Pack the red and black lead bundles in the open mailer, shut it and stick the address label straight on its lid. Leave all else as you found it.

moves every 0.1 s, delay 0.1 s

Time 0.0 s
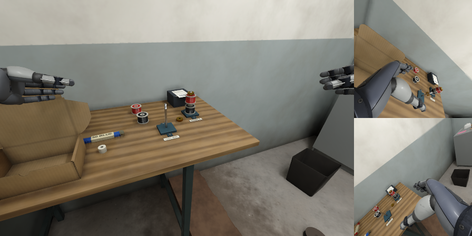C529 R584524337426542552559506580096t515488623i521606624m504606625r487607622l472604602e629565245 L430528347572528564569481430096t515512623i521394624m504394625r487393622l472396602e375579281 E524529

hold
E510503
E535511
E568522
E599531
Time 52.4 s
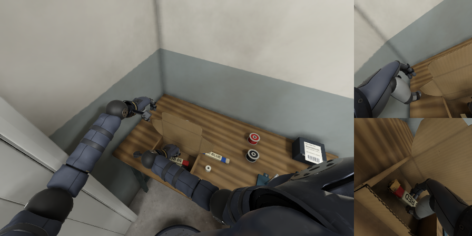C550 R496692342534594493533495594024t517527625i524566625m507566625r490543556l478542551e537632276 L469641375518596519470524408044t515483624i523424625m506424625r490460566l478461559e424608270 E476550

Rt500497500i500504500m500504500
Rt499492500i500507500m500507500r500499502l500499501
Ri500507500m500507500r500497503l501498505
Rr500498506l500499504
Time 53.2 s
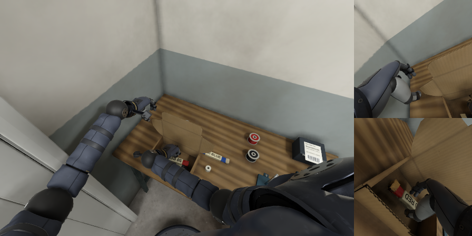C550 R496691342534594493533495594043t516518625i524575625m507576625r490540561l479539556e537632276 L469641375518596519470524408044t515483624i523424625m506424625r490460566l478461559e424608270 E476550

R500492500r500500502l501500502
R500478500r500500502l500500501
R500464499501500500500r500500502
R499454498502499501500r500500502
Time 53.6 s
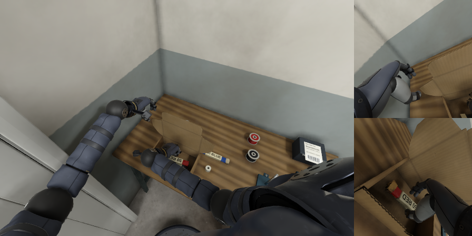C550 R496687342534594493533495594043t515517624i524576625m507576625r490540564l479539559e537632275 L469641375518596519470524408044t515483624i523424625m506424625r490460566l478461559e424608270 E476550

R498452496505498504500e511502497
R497458493509495508500e518503493
R496464491511494511500e521504488
R496467490512494512500e522503487
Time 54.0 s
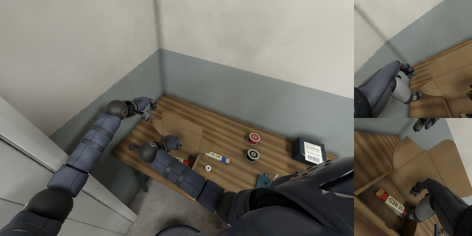C550 R495668341527596502530489595044t515517624i524576625m507576625r490540566l478539560e542633273 L469641375518596519470524408044t515483624i523424625m506424625r490460566l478461559e424608270 E476550

R497465492513494512500
R501462495514496511500
R506459500515499511500 L500500500
R510455504514502511500
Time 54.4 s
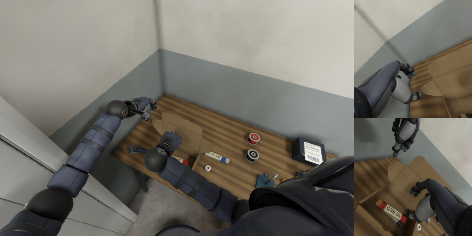C550 R493652339509597523525476594044t515517624i524576625m507576625r490540566l478539560e551635268 L469641375518596519470524408044t515483624i523424625m506424625r490460566l478461559e424608270 E476550

R515453507513505510500e511499503
R520453510513507509500e510499507
R528459511510506511500e516498504
R538468511505503513500e528497498
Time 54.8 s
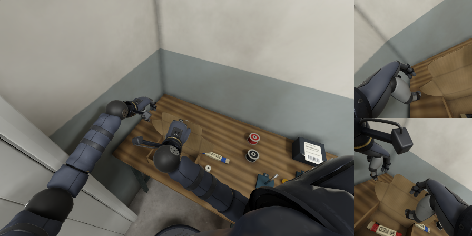C550 R499632342496591542536462585044t515517624i524576625m507576625r490540566l478539560e557634269 L469641375518596519470524408044t515483624i523424625m506424625r490460566l478461559e424608270 E476550

R548482509500501514500e542493491
R554497506495498515500e555488484
R543503503495497512500e548487484
R520501501e523492491
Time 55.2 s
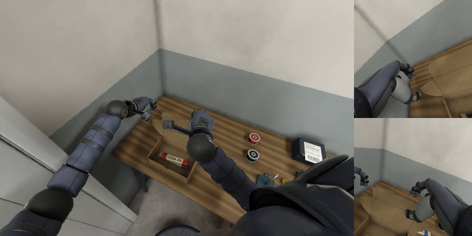C550 R518623346478588543545470584044t515517624i524576625m507576625r490540566l478539560e575631265 L469641375518596519470524408044t515483624i523424625m506424625r490460566l478461559e424608270 E476550

R503500500499500501500
hold
hold
R499506502t500508500i500491500m500492500
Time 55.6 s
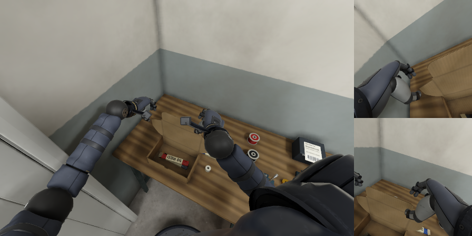C550 R523624346473587540545474586044t515517624i524576625m507576625r490540566l478539560e581629263 L469641375518596519470524408044t515483624i523424625m506424625r490460566l478461559e424608270 E476550

R498511505t500501500i499499500m500499500
R496514506t500506499i499497499m500498499r500500499l501500499
R495513506t500503500i500494500m500495500r500500501l501500500
R495513506500500499500i500495500m500496500
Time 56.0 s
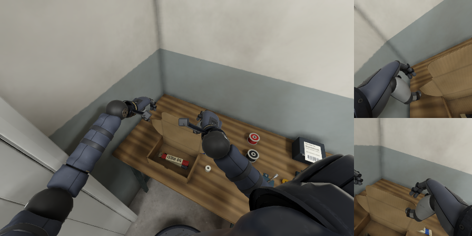C550 R521627348473587540545474586037t515521624i523572625m507573625r490540566l479539559e579629262 L469641375518597519470524408044t515483624i523424625m506424625r490460566l478461559e424608270 E476550

R496512506t500502501m500496501r500500501
R496512505t500503501i500498500m500496500
R496512505t500503500i500498500
R498507503t500501500i500499500m500499500
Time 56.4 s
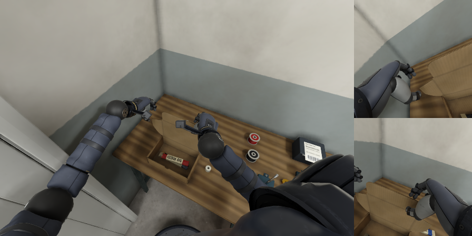C550 R519633351474588540544474586027t515525624i524567625m507568626r490540566l479539560e579630262 L469641375518596519470524408044t515483624i523424625m506424625r490460566l478461559e424608270 E476550

R499502501t500505498i500497499m500497499r500500499l500500499
Rt500502500i500499500m500499500r499500500l500501500
Rt500503500i500499500m500498500
Rt500500501i500499501m500498501
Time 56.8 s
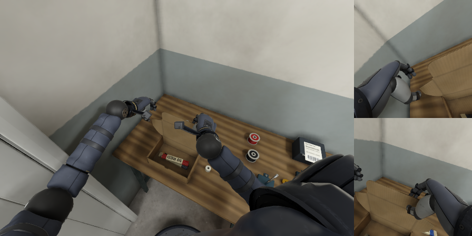C550 R519635351474588540544474586020t515529624i524564625m507564625r490540566l479539559e578630262 L469641375518596519470524408044t515483624i523424625m506424625r490460566l478461559e424608270 E476550

Rt500503500i500496500m500495500
Rt500504500i500495500m500495500r501500500l500499500
Rt500505500i500494500m500494500
Ri500495500m500495500
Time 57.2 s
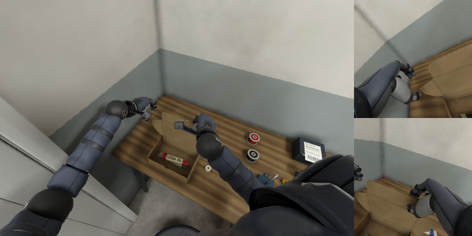C550 R519635351474588540545474586013t515532624i524560625m507559625r490540566l479539560e578630262 L469641375518597519470524408044t515483624i523424625m506424625r490460566l478461559e424608270 E476550

Rt500504500i500495500m500495500
Rt500504500i500494500m500494500
Rt499504500i500494500
Rt499504500
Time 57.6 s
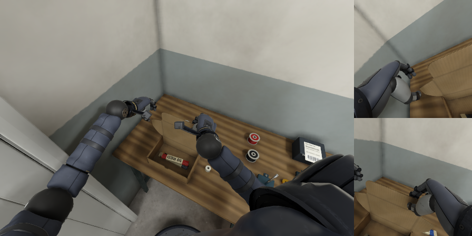C550 R519635351474588540545474586002t516536624i524554626m507553626r491540566l479539560e578630262 L469641375518597519470524408044t515483624i523424625m506424625r490460566l478461559e424608270 E476550

Rt500502499i499497499m500498499
Rt501507498i499496498m499497498r500500498l500501499
Rt501511496i498494497m499495497r500500497l501500497
R500500499501500499500t501512496
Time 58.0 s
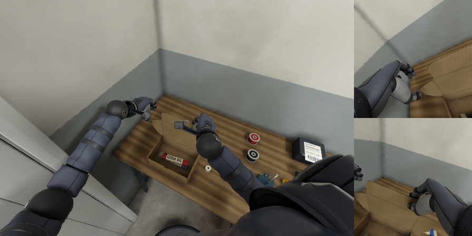C550 R519635351474588540545474586000t515537624i524552626m506551625r491540565l479539559e578630262 L469641375518596519470524408044t515483624i523424625m506424625r490460566l478461559e424608270 E476550

R498501495507500496500t501512496i498493498m500495498r499500497l501501497e504499493
R495503491513500493500r499500497l501500497e505499485
R494504488516500492500e504499480
R494506488517500492500i498492497r500500497l500500498e503498480
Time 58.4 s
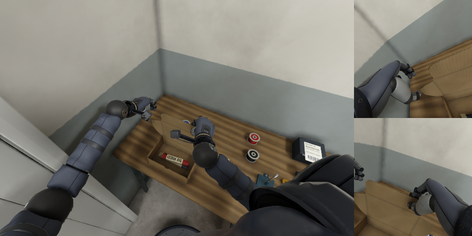C550 R518635349480583551542460581000t516538624i524553626m507551625r490540561l479539555e579630259 L469641375518597519470524408044t515483624i523424625m506424625r490460566l478461559e424608270 E476550

R494508490517500491500e503498483
R495511491517500491500r500501497l500500498
R496513492516500491500
R496514493516500491500t499509497r500501498l500501498
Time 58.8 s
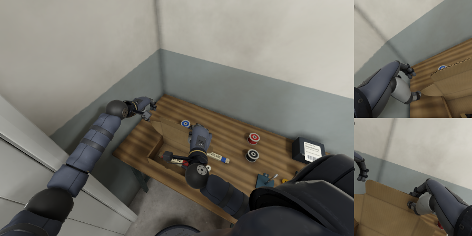C550 R516637346490569571536436568000t517540624i524555627m507551626r490541558l479539553e580629252 L469641375518596519470524408044t515483624i523424625m506424625r490460566l478461559e424608270 E476550

R497516495516500491500
R497518496516500491500t498507498m499493496r500501499
R498518498516500490500
R498517498516499490500t497506498m499492496r500501499l500501499
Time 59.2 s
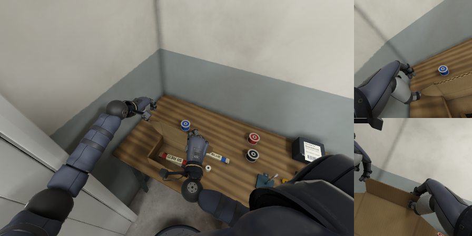C550 R515640343498550586526417549000t517541623i524555627m507553626r490542557l478540552e580629251 L469641375518596519470524408044t515483624i523424625m506424625r490460566l478461559e424608270 E476550

R499517498516499491500
R499518499516500491500
R500519501516500491500t498505498i497488495r499501499
R501518502516500491500
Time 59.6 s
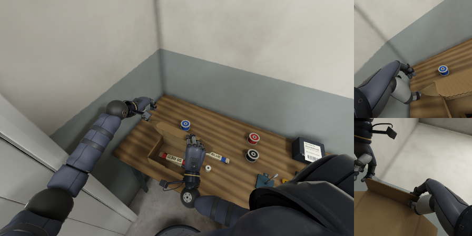C550 R514644342503527596514405526000t516541623i524555627m507554626r490542556l478541551e578630255 L469641375518596519470524408044t515483624i523424625m506424625r490460566l478461559e424608270 E476550

R501518502516500491500
R501516502514500492500i498492497
R501511502508500495500
R501505502503500498500
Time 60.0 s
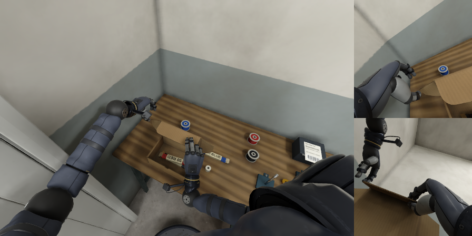C550 R514649342504504600502400504000t515539624i524552626m507554626r489543556l478541551e573632261 L469641375518596519470524408044t515483624i523424625m506424625r490460566l478461559e424608270 E476550

R501503501
hold
Rt500507498i499495498m499493497
Rt500502499i500498499m500498499
Rt500499500i500501500m500501500
Rt500498500i500502500m500502500
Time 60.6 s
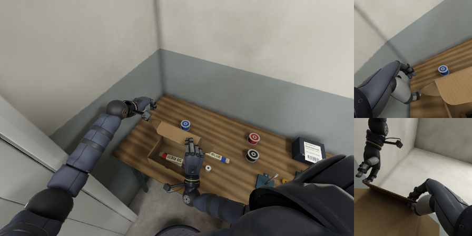C550 R514649342504502600501400502000t515538624i524553626m507554626r489543556l478541551e573632262 L469641375518596519470524408044t515483624i523424625m506424625r490460566l478461559e424608270 E476550

Rt500496500i500503500m500502500
Rt500495500i499503499m500503499
Rt500488500i500513499m500512498r500498504l500499504
Rt500481501i499522498m500520497r500499503l500499503
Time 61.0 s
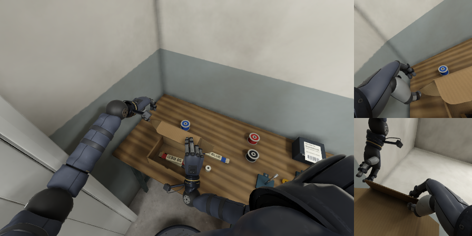C550 R514649342504502600501400502009t515535624i525559626m508560627r489543556l478541551e573632262 L469641375518596519470524408044t515483624i523424625m506424625r490460566l478461559e424608270 E476550

Rt500485501i498521497m499521497r500498507l501498506
Rt500492500i497515497m498512498l501500503
Rm499501501r500500503l500500503
Ri499502500m499495502r500500502l500500502
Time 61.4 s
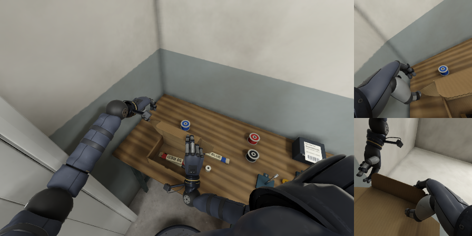C550 R514650342504503600501400503049t515518625i523582623m507581624r490540562l478540556e573632262 L469641375518597519470524408044t515483624i523424625m506424625r490460566l478461559e424608270 E476550

R500500500i499498500r500500502
Ri500496501m500497500
Ri500495501r500500502l501500501
Ri500494501l501500501
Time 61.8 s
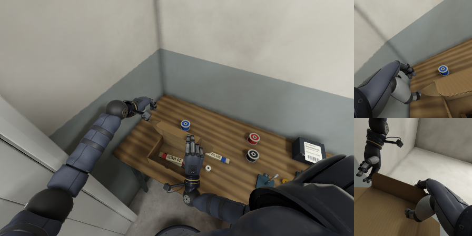C550 R514650342504503600501400503048t515518624i521584623m506578626r490540565l478540558e572632262 L469641375518596519470524408044t515483624i523424625m506424625r490460566l478461559e424608270 E476550

R500500498i501494501m500498499
R500500489i501494501m500498500
R501500479499501500500i501495501
R508499475496502501500i501496501
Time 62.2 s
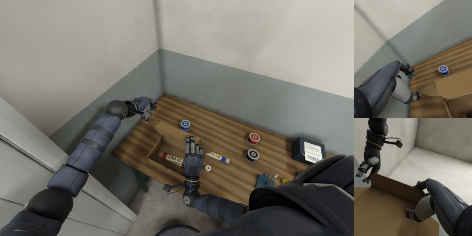C550 R514650340504503600501400503044t515518624i523578625m506576625r490541566l479540559e573632260 L469641375518597519470524408044t515483624i523424625m506424625r490460566l478461559e424608270 E476550

R518498478493503503500i501496501m500501500
R529498487489505506500
R537498496486507507500
R538497500485508507500
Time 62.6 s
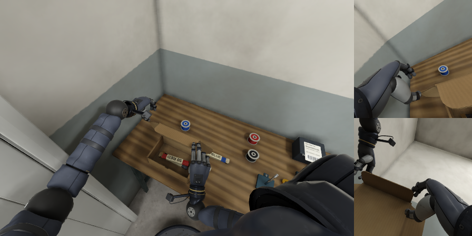C550 R521649332509514599507401514043t515518624i524576626m506576625r490541566l479540559e580629252 L469641375518596519470524408044t515483624i523424625m506424625r490460566l478461559e424608270 E476550

R535497501485507508500i500501499
R529496502484507508500i500502499
R522496503484507507500
R514495504484506507500
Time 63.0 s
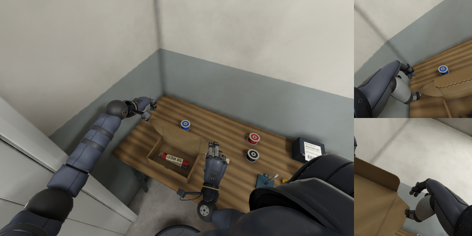C550 R537649332516538591520409535043t515518624i524575625m506577625r490541566l479540559e590623245 L469641375518596519470524408044t515483624i523424625m506424625r490460566l478461559e424608270 E476550

R508495505484506507500i500501500
R502494506483505507500
R498494506483505507500
R496494507484505508500
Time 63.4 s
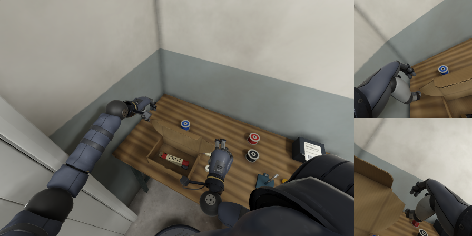C550 R541648333518562577533423554043t515518624i524576625m506577625r490541566l479540559e592621241 L469641375518597519470524408044t515483624i523424625m506424625r490460566l478461559e424608270 E476550

R496494507484505508500
R496495507483505507500e485510507
R496495508483505507500
R497495508483505507500
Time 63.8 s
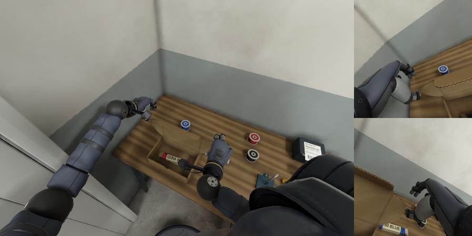C550 R539646336515581557546443568043t515518624i524576625m506577625r490541566l479540559e586625242 L469641375518596519470524408044t515483624i523424625m506424625r490460566l478461559e424608270 E476550

R497495507483505507500
R496495507483505508500
R496495507485504507500
R498497504491502504500
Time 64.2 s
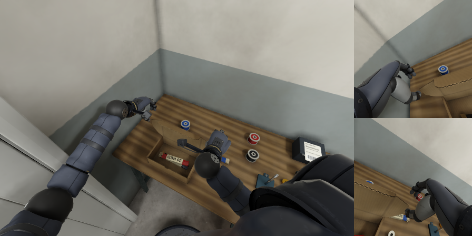C550 R538645338508594534556468576043t515518624i524576625m506577625r490541566l479540559e576630248 L469641375518597519470524408044t515483624i523424625m506424625r490460566l478461559e424608270 E476550

hold
R500500500
R500500500500500500500
hold
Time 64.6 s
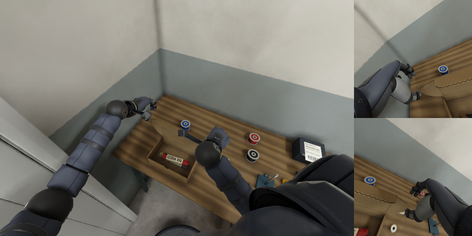C550 R537644339505596526559476577043t515518624i524576625m506577625r490541566l479540559e572632251 L469641375518597519470524408044t515483624i523424625m506424625r490460566l478461559e424608270 E476550

R500501500t500504500i500496500m500496500 L500501500t500495500i500504500m500504500
R500507502t500511500i500489500m500488500e504499501 L501507501t500489500i500511500m500512500
R501514503t500504500i500498500m500498500 L503514501t500495500i500501500m500502500
R502517504i500498500m500498500 L504516501i500501500m500502500
